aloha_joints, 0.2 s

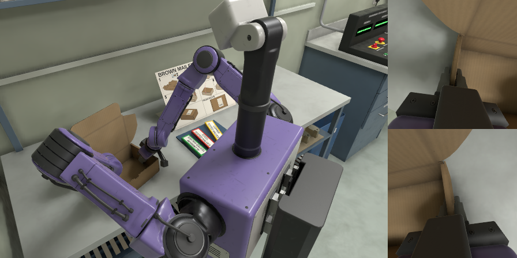R joints 121 10 28 107 -109 -39 126, 551 -123 25, 52 -2 -85, -5 -100 0, 13. L joints 122 10 30 104 -94 -38 105, 558 118 37, 47 3 -88, -4 -100 -6, 16. Torso joints 790. Base. Camera -123 469 856, 45 -65 -61, -83 -56 -1
[2.131, 0.172, 0.517, 1.809, -1.645, -0.670, 1.841, 0.17, 2.118, 0.171, 0.487, 1.872, -1.894, -0.683, 2.194, 0.14, 0.790, 0.000, 0.000, 0.000]

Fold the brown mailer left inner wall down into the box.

[2.112, 0.193, 0.508, 1.849, -1.909, -0.672, 2.074, 0.16, 2.092, 0.170, 0.489, 1.876, -1.973, -0.719, 2.279, 0.00, 0.789, 0.000, 0.000, 0.000]
